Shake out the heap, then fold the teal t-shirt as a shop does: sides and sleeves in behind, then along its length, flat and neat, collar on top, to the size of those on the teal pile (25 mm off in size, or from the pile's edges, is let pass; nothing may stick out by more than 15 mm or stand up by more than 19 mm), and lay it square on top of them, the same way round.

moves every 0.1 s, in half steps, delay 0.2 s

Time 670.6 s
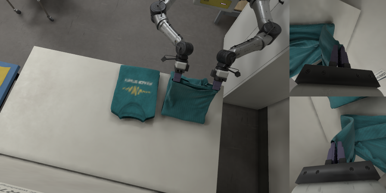C570 R553737362484564425514577563004e529721470 L609737350484564425487423437005e686711427

hold
hold
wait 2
R501506507 L501508507
R502516514 L502516514498500501500
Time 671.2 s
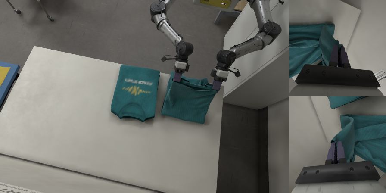C570 R554737362484564425514577563004e529721470 L609737350484564425487423437005e686711427

R504528526497500500500 L506528526497500500500
R507538536496500501500 L509536535497500500500
R507542539496500501500 L507542539496500501500
R507544539496500501500 L506546537
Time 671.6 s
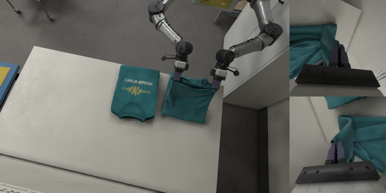C570 R554741366484563424514578562004e526723472 L610741354484563424487422438005e689712426

R507544536 L506546535496500501500
R506544535496500501500 L507544533
R507546533496500501500 L509546535496500501500
R507546533496500501500 L507544533
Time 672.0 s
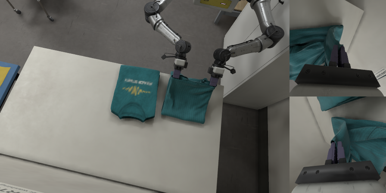C570 R556751374483561423513579560004e520729477 L611751362483560422487420441005e695717426

R507548533496500501500 L507548533496500501500e516520500
R506548532496500501500 L506548532496500501500
R505548530496500501500 L508548530496500501500
R506548529496500501500 L506546529496500501500
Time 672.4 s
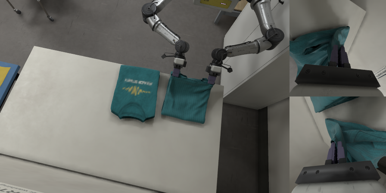C570 R557759380483559421513581557004e516735482 L612759368483559421488419443005e699722426

R508544528494500502500e490520516 L505544527493500501500
R506540526494500502500e490518516 L504540526
R504534520496500501500 L504534520496500501500
R503526516497500500500 L504528517
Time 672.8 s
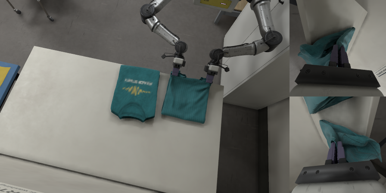C570 R559770387482555418511584554004e513741486 L614771375483555418489416446005e701728426

R503518510 L503518510497500500500
R501510507 L502510506
R500504503
hold
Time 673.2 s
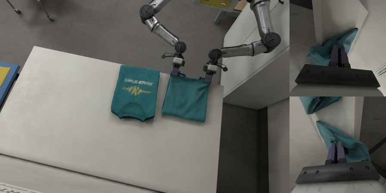C570 R559775390482554418512584552004e512744488 L615775378482553417489415448005e702731426

hold
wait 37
R500496497 L499496498
R499490493 L498490494
R498482488 L497482490501502502500
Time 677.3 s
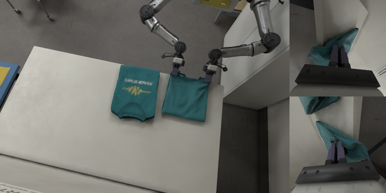C570 R559776391482554418511584552004e512745489 L615776378482553417489415448005e702732426

R497476487 L497476487503502500500
R497474487502500499500 L498474486
R497474487503500500500 L498474486502500499500e496478498
R497472487503500500500 L497472487503500500500e496476498
